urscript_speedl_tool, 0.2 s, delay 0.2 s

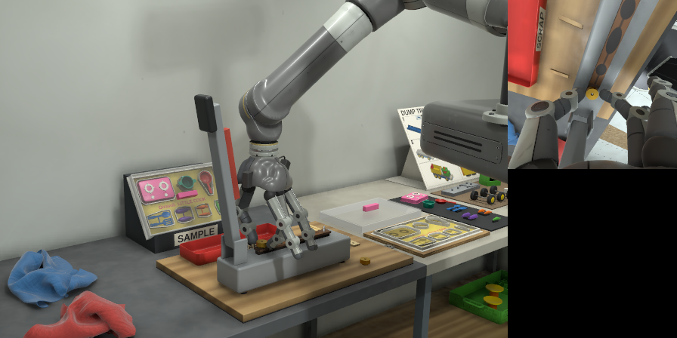R 20 429 1210, -1 100 0, 82 1 -57, 25, tips 0 -25 175, 30 102 173, 0 23 178, -30 105 172. Camera 543, 0 23 97, 100 -1 0

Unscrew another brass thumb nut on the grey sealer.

speedl(in_tool([-0.002, 0.000, -0.001, -0.01, 0.01, 1.82]), a=5)
rq_move(209)
set_thumb([0.000, -0.005, 0.000])
set_index([0.000, 0.034, -0.026])
set_middle([0.000, 0.005, 0.000])
set_ring([0.000, 0.029, -0.029])
